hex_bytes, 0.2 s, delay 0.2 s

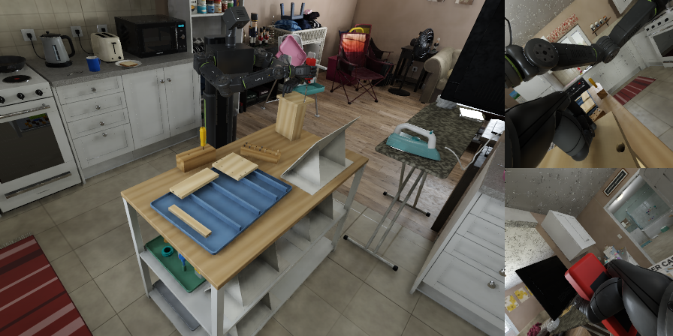R 365 418 1587, 78 2 62, 61 -20 -76, 4, tips 20 26 101, 16 48 97, 4 38 94, -11 41 97, -25 53 92. L 230 603 1635, -30 94 -19, 64 34 69, 0, tips 18 -37 68, 14 -43 105, 5 -36 62, -8 -34 56, -19 -33 51. Base. Camera 1646, 4 57 82, 100 -7 0

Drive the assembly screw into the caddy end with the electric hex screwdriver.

7FD7FE805800800800FFF800800800800800800800800800800800800800800800800800800800800800FFF800800800800800800800800800800800800800800800800800800
